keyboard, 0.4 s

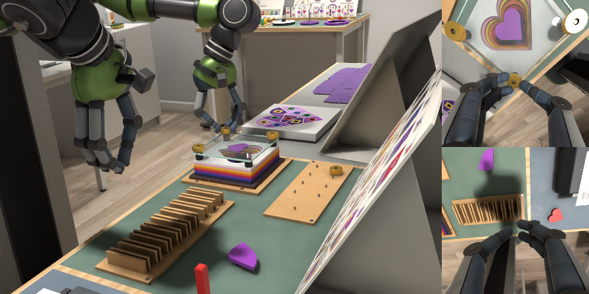R -162 243 619, 0 100 0, -49 0 -87, 7, tips 0 -13 145, 12 11 146, -12 11 146. L -22 338 1007, 8 100 -2, -99 8 -11, 12, tips 0 15 143, 12 -18 147, -12 -10 145. Base. Camera 414, -3 36 93, 100 8 0

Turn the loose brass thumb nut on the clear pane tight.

L> d1 i1 z3 thumb 0 25 11 index 0 -28 12 middle 0 -15 6
